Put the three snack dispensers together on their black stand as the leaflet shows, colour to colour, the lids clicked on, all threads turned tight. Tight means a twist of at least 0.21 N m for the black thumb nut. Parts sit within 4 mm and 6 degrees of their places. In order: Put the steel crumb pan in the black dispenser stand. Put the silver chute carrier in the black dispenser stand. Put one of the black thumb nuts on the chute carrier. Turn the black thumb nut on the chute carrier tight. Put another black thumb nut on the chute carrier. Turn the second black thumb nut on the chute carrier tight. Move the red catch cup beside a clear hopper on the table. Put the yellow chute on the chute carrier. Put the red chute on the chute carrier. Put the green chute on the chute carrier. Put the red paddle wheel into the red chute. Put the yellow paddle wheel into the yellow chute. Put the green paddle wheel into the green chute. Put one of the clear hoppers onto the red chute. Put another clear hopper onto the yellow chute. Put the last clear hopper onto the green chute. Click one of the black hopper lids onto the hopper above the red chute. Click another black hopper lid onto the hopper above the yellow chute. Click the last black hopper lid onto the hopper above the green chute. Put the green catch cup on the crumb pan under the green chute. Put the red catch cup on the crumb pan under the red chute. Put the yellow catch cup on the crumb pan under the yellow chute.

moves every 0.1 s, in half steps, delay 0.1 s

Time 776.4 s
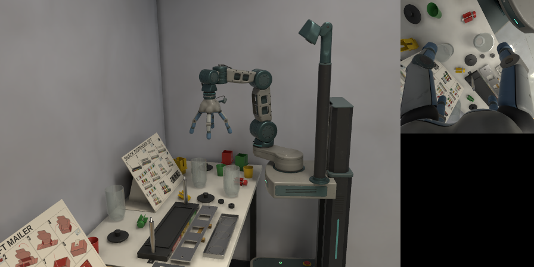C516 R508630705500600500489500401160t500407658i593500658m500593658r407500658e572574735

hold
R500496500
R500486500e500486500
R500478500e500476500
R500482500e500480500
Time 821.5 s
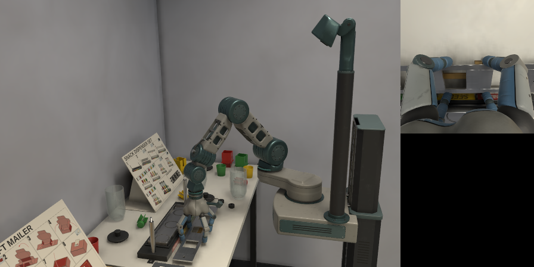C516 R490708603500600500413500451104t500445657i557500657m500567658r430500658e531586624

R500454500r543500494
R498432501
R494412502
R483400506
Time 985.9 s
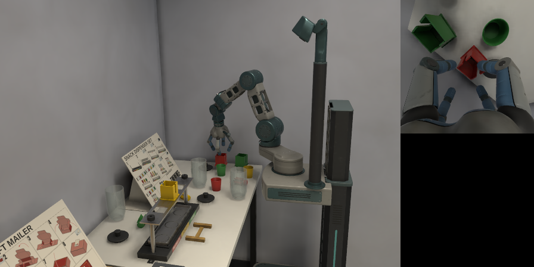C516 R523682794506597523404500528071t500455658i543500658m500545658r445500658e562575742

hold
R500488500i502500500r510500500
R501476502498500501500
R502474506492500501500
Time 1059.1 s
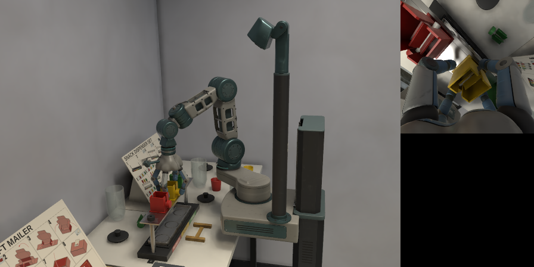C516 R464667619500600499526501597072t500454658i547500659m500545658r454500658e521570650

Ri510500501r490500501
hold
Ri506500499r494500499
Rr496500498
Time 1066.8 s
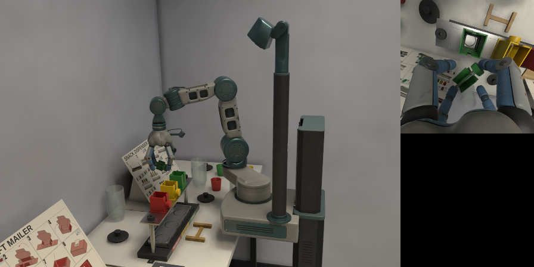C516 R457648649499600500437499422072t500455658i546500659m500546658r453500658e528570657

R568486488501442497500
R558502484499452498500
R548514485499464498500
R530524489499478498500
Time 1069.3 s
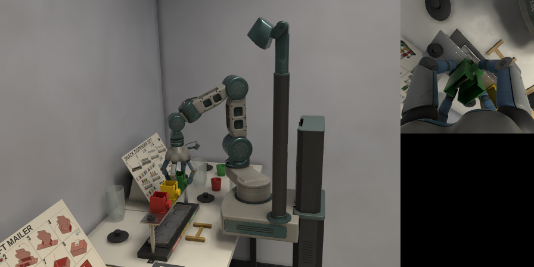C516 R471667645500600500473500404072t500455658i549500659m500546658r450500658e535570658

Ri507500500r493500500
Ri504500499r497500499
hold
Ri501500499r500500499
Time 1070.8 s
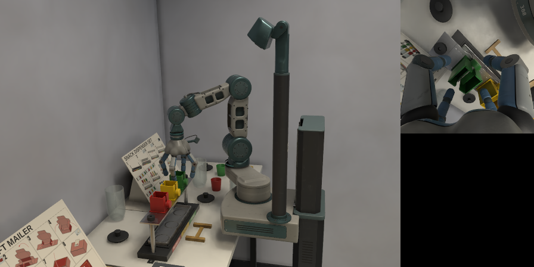C516 R471658645500600500473500404099t500441658i559500658m500559658r441500658e539570659

R467452501500510500500
R439466503499518503500
R418478504498526505500
R404490505498530505500e423506492
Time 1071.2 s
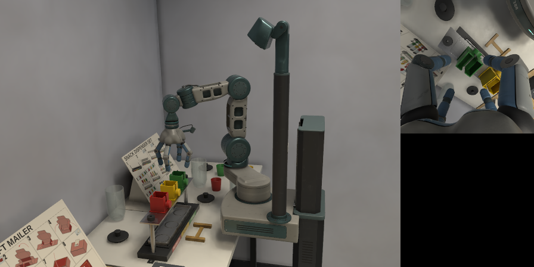C516 R464647646499600500466499406099t500441658i559500658m500559658r441500658e535570657

R397500503498530507500e417512494
R396510505499530509500
R395516504499532509500
R395522504499532509500
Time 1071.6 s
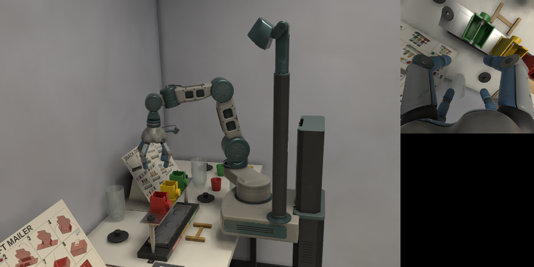C516 R443646646495600499446496416099t500441658i559500658m500559658r441500658e517572655

R398526505500530511500
R398532505501530510500
R399536502501530508500
R403540501501530508500
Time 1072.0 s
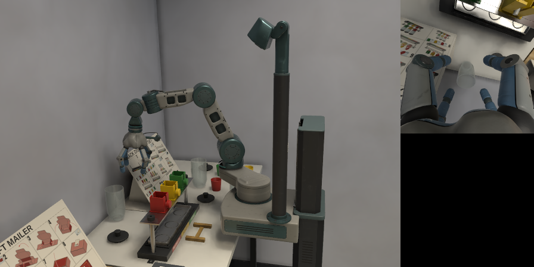C516 R421652647489599500428492431099t500441658i559500658m500559658r441500658e499577652

R410546504503528509500
R427550503503522509500
R445550501502516506500
R469544503501510504500
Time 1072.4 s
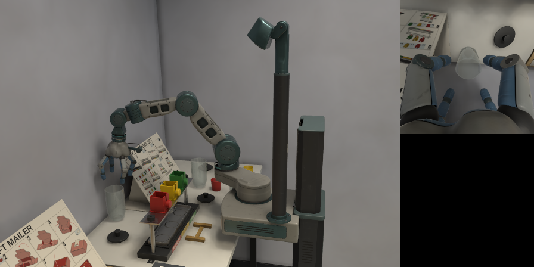C516 R400663648485599504415489448099t500441658i559500658m500559658r441500658e480586648

R487538500
R500522500
hold
R500500500
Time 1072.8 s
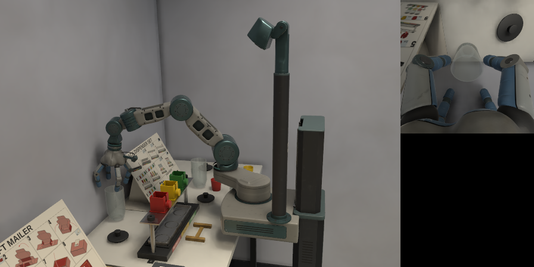C516 R397669648484599505414489450099t500441658i559500658m500559658r441500658e478588647

hold
R500502500
R504512501
R508524499499500503500
R506534498
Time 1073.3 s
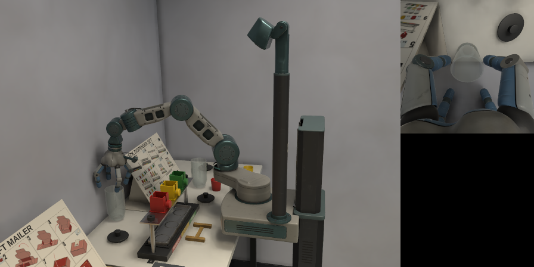C516 R398671648484599505414488450099t500441658i559500658m500559658r441500658e478588648

R502540499e496516506
R500542500
R501540502
R500532500
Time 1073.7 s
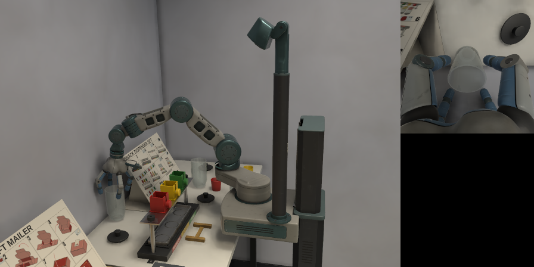C516 R398679648483598504414487450099t500441658i559500658m500559658r441500658e477590648

R500524500
R500512500
hold
hold
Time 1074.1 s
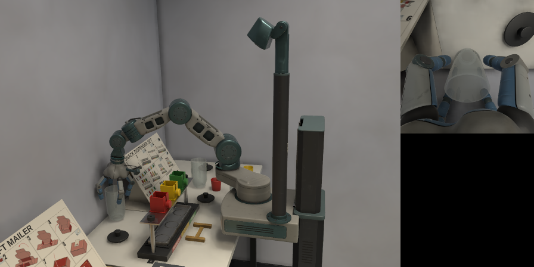C516 R398684648483598504414487450100t500441658i559500658m500559658r441500658e476592648

Rt500505500i495500500m500495500r504500500
hold
Rt500505500i495500500m500495500r505500500
Rt500505500i495500500m500495500r505500500
Rt500505500i495500500m500495500r505500500
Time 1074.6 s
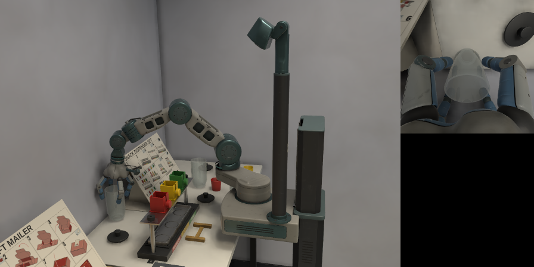C516 R398684648483598504414487450090t500446658i555500658m500555658r445500658e476592648

Rt500505500i495500500m500495500r505500500
Rt500505500i495500500m500495500r506500500
Rt500500499i495500500m500499500r506500500
Rt500501499i498500499m500498499r502500499
Rt500508499i489500498m500489498r510500498
Rt500514497i480500495m500479495r519500495
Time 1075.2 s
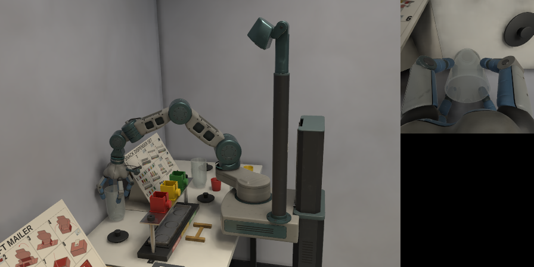C516 R398684648483598504414487450083t500449657i551500658m500551658r450500658e476592648

R500500500t500517496i474500493m500474493r525500493
hold
R500492500
R502482499
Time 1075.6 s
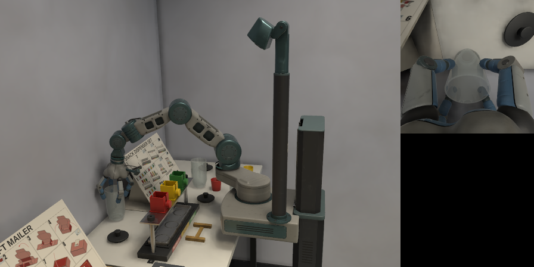C516 R398684648483598504414487450079t500452657i549500657m500549657r452500657e476592648

R504466494501498504500
R507452485501496508500
R516438467501492515500
R524430449500488517500
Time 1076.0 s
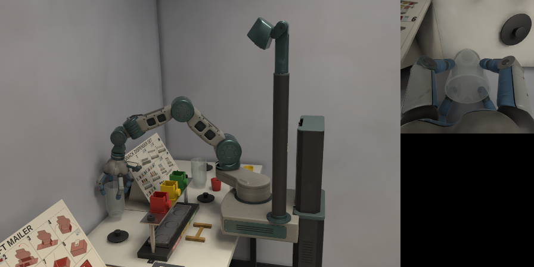C516 R399677647480598504415485449079t500452657i549500657m500549657r452500657e480588648

R533426437499482515500
R537426431500478513500
R541428430500476506500
R545428431501476502500
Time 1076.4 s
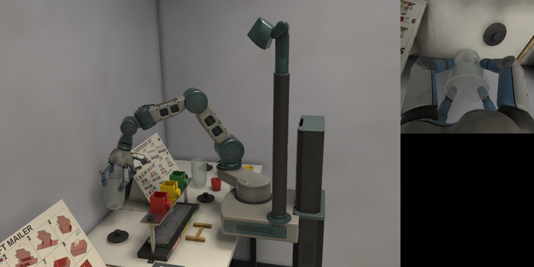C516 R406660632467594501427475437079t500452657i549500657m500549657r452500657e497578646

R550432431500476500500
R552432432499474498500
R557434435501474497500
R563436437502472499500
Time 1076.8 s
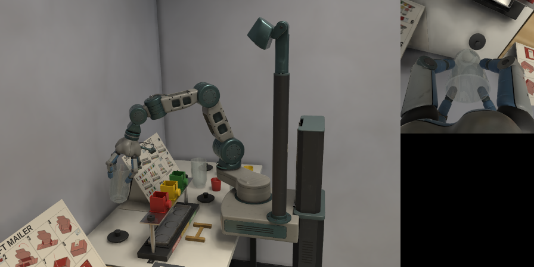C516 R416647619467594495438474426079t500452657i549500657m500549657r452500657e505574645

R568438440502472499500
R573440442502472499500
R576444445501472497500
R579448448501472497500
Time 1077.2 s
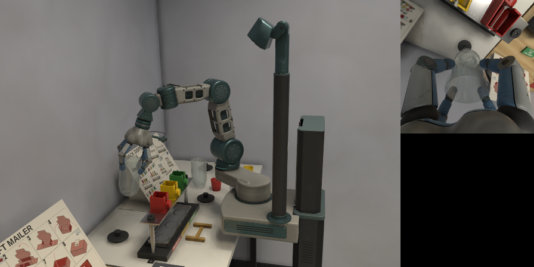C516 R432632605468594489456475413079t500452657i549500657m500549657r452500657e517570647

R583456453504472492500
R582464456506474487500
R566480466508480482500
R551498475510486481500
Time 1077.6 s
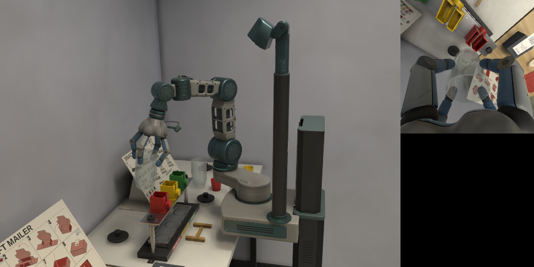C516 R450623595476596487473480406079t500452657i549500657m500549657r452500657e520570648

R531516485508492487500
R516526492504496492500
R506518500
hold
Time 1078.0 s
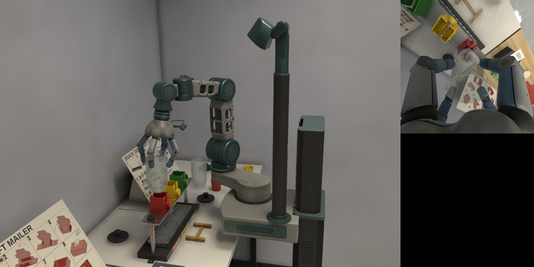C516 R456627592484598490477487404079t500452657i549500657m500549657r452500657e519570647

hold
hold
R497508499501500497500
R496516499501498496500
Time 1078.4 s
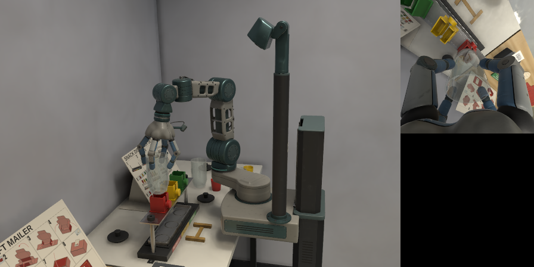C516 R456627593484598490477487404079t500452657i549500657m500549657r452500657e519570647

R497518499
R501514502m501475494
R501512502m501475494
R500510500m501475494
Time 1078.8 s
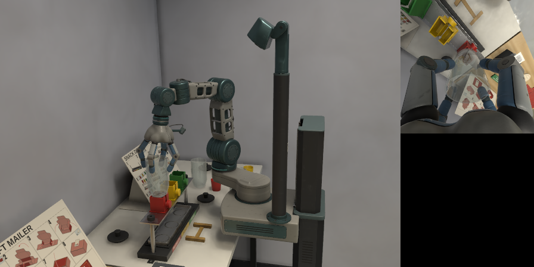C516 R456631593486599490477487403079t500452657i549500657m500549657r452500657e518570647

R500506500m501475494
Rm501475494
Rm501475494
Rm501475494
R500500500t500512498i481500496m501481496r518500496
Rt500504499i494500499m500494499r506500499
Rt500499500i501500500m500501500r499500500
Rt500497500i503500500m500503500r497500500
Rt500495500i505500500m500505500r495500500
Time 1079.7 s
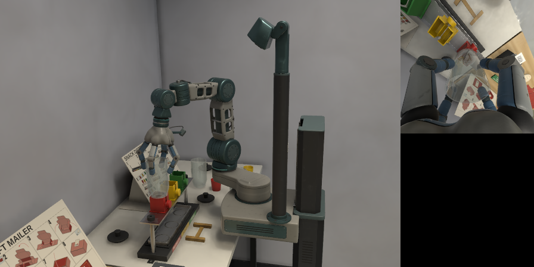C516 R456632593486599490477487403082t500450657i551500657m500551657r450500657e519570647

Rt500490500i510500500m500510500r489500500
Ri508500500m500508500r491500500
Rt500495500i505500500m500505500r495500500
Rm500501500
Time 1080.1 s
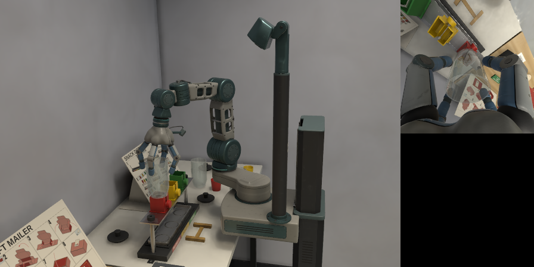C516 R456632593486599490477487403100t500441657i559500657m500559657r441500657e519570647

hold
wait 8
Re509502488
hold
Re516508479
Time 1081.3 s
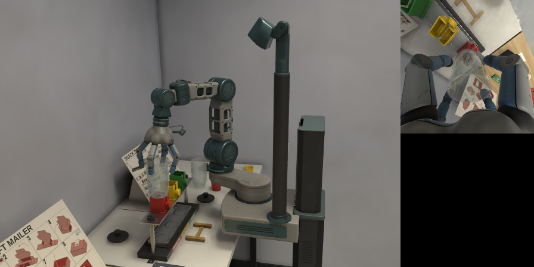C516 R455632593486598490477487404100t500440657i559500657m500560657r441500657e519570646

Re515508478
Re515508478
R500500500e512506479
R500492500
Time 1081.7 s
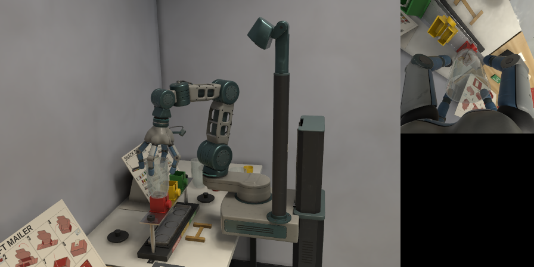C516 R456632592486599490477487403100t500440657i559500657m500560657r441500657e523572641

R501484502
R501474502
R500462500
R499448498
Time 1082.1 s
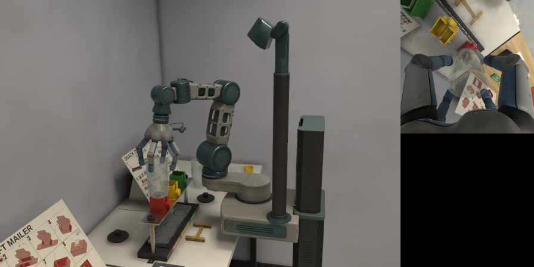C516 R456628593486599490477487403100t500440657i559500657m500560657r441500657e523572641

R497438499
R500432500e499502467
R500432500e497502461
R501432496e488498472
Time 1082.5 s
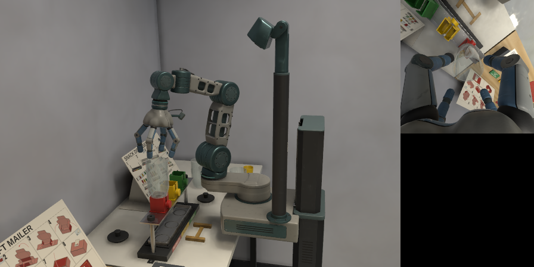C516 R456612592486598490477487403100t500440657i560500657m500560657r441500657e522572636

R497434503e479494478
R497434503e476494479
R499438498e476494479
R499452498
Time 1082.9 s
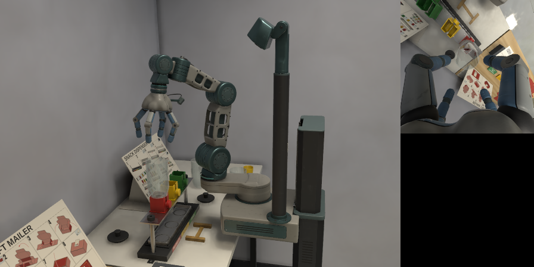C516 R456600592486599490477487403100t500440657i560500657m500560657r441500657e519571633

R498468501
R500484500
hold
hold
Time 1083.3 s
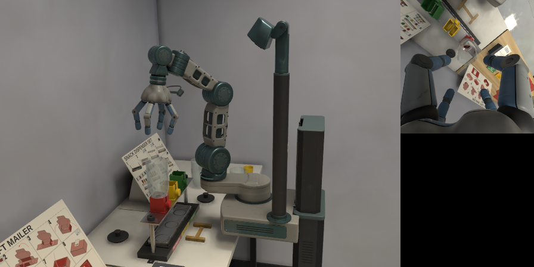C516 R456594592486599490477487403100t500440657i560500657m500560657r441500657e515570630

hold
R499500503
R496502508502502499500
R493506517502506499500
R491512529500510500500
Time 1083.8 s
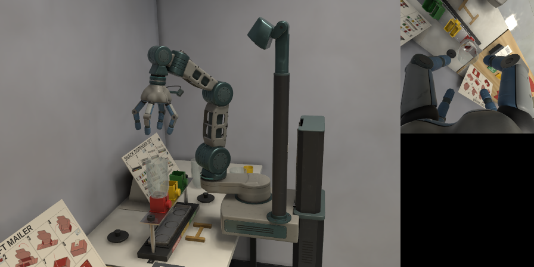C516 R455594594486599491476488404100t500440657i560500657m500560657r441500657e515570630

R489516540500512500500e507500525
R487518552499514498500e507500531
R484524563501518497500e510500533
R486528573501522497500e517500536
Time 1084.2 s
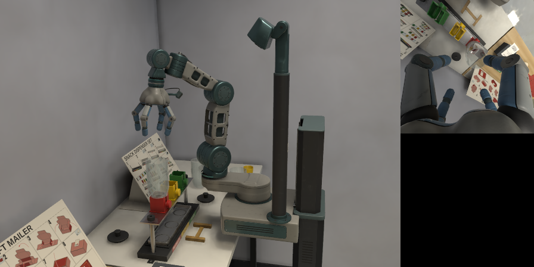C516 R452598603487599492467488406100t500440657i560500657m500560657r441500657e517570634

R492532584501524497500e522500539
R496536595501526497500e529500540
R503540603501528497500e534502543
R509544609501532497500e541502543
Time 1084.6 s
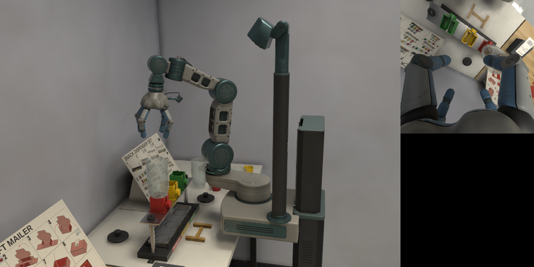C516 R451605622488599496450490414100t500440657i560500657m500560657r441500657e521570642

R520546614501534497500e546500541
R530550619501534497500e552500539
R543552621501536497500e558500537
R555554618501538496500e562500531
